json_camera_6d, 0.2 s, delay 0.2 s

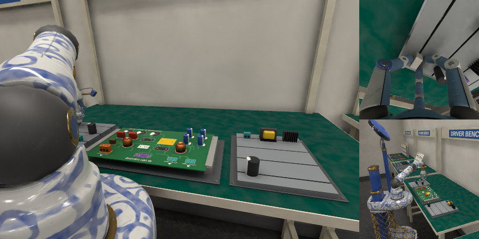R -453 5 824, 4 95 32, -26 32 -91, 31, tips 0 -23 146, 20 12 146, -20 12 146. Base. Camera 299, -4 -94 -33
{"arm": {"position": [-0.453, 0.005, 0.824], "rotation": [0.964, 0.053, -0.259, -0.262, 0.320, -0.910], "gripper": 0.031, "thumb": [0.000, -0.023, 0.146], "index": [0.020, 0.012, 0.146], "middle": [-0.020, 0.012, 0.146]}, "base": [0.000, 0.000, 0.000]}

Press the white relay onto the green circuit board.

{"arm": {"position": [-0.453, 0.005, 0.824], "rotation": [0.964, 0.053, -0.259, -0.262, 0.320, -0.910], "gripper": 0.008, "thumb": [0.000, -0.017, 0.146], "index": [0.014, 0.008, 0.147], "middle": [-0.014, 0.008, 0.146]}, "base": [0.000, 0.000, 0.000]}
